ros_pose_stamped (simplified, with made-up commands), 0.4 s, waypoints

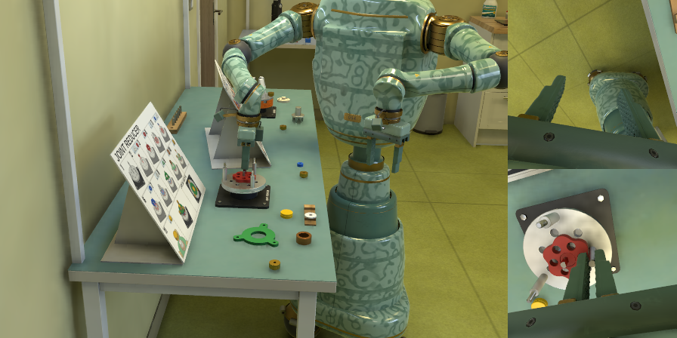R 562 -139 908, 2 -5 -100, -86 -52 0, 9. L 467 236 965, 0 0 -100, -17 -99 0, 66. Base. Camera 1881 760 1538, -77 -51 -37, -56 83 2
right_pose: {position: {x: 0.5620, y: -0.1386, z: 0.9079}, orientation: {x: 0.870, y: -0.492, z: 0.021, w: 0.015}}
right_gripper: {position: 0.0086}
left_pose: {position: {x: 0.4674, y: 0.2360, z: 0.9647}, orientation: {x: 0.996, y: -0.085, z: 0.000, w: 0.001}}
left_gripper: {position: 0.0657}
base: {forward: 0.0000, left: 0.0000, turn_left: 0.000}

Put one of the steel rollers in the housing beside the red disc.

right_pose: {position: {x: 0.5618, y: -0.1379, z: 0.9023}, orientation: {x: 0.870, y: -0.492, z: 0.021, w: 0.014}}
right_gripper: {position: 0.0003}
left_pose: {position: {x: 0.4673, y: 0.2359, z: 0.9647}, orientation: {x: 0.996, y: -0.085, z: 0.000, w: 0.001}}
base: {forward: 0.0002, left: 0.0002, turn_left: 0.000}
